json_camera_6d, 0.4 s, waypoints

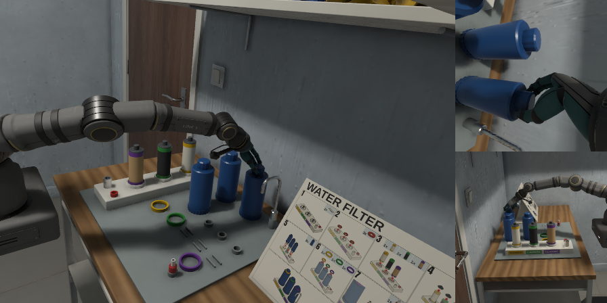R 96 54 990, 50 83 22, 20 -36 91, 35, tips 12 16 104, 20 64 105, 6 64 105. Base. Camera 608, 12 -91 -39
{"arm": {"position": [0.096, 0.054, 0.990], "rotation": [-0.841, 0.418, 0.344, 0.196, -0.358, 0.913], "gripper": 0.035, "thumb": [0.012, 0.016, 0.104], "index": [0.020, 0.064, 0.105], "middle": [0.006, 0.064, 0.105]}, "base": [0.000, 0.000, 0.000]}

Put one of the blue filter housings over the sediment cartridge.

{"arm": {"position": [0.100, 0.003, 0.969], "rotation": [-0.841, 0.418, 0.344, 0.195, -0.358, 0.913], "gripper": 0.021, "thumb": [0.014, 0.035, 0.100], "index": [0.019, 0.053, 0.103], "middle": [0.005, 0.054, 0.102]}, "base": [0.000, 0.000, 0.000]}
